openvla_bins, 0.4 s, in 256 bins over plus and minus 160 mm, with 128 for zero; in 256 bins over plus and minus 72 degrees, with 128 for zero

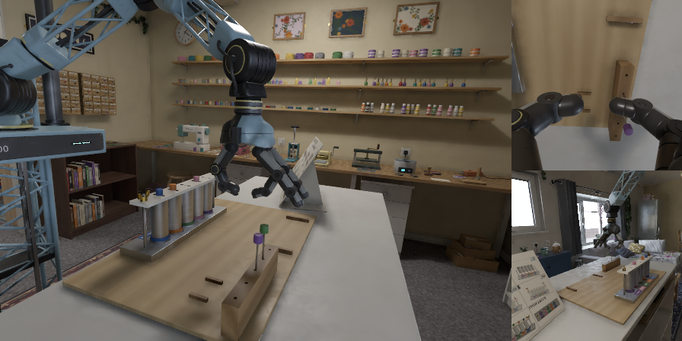R -23 54 613, -4 98 21, 94 11 -33, 29, tips 0 -28 158, 30 124 157, 0 25 160, -30 124 157. Base. Camera 369, 5 -98 -21

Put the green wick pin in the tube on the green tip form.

158 151 85 127 128 128 50 128 128 128 128 128 128 128 128 128 128 128 128 128 128 128
